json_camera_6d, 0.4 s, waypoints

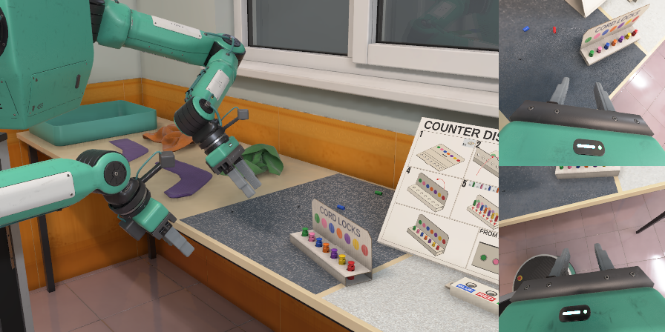R -130 140 1053, 52 63 58, 59 23 -77, 49. L 6 49 1325, 63 77 8, -24 29 -93, 50. Camera 552, -2 -96 -29
{"right": {"position": [-0.130, 0.140, 1.053], "rotation": [0.618, -0.743, 0.256, 0.591, 0.225, -0.774], "gripper": 0.049}, "left": {"position": [0.006, 0.049, 1.325], "rotation": [0.739, -0.564, -0.370, -0.243, 0.288, -0.926], "gripper": 0.050}}

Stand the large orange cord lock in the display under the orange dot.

{"done": true}
